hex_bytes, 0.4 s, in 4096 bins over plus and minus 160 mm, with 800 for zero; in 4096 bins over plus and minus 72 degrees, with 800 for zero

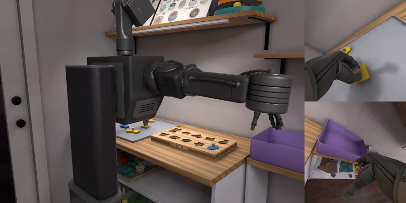R 426 262 883, 0 100 0, 97 0 24, 81, tips 13 -10 103, 18 89 104, 3 90 105, -11 90 102, -24 88 86. L -53 446 1618, 0 100 0, -32 0 -95, 13, tips 13 -27 105, 20 -52 105, 5 -52 105, -9 -34 55, -18 -33 50. Base. Camera 480, 0 18 98, 100 1 0

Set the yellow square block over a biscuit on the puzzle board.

8008008008008008000008008008008008008008008008008008008008008008007FB7FD807800800800FFF80577E7DE7EF8617F18008547F08018057F07FD7FF7F3800800800
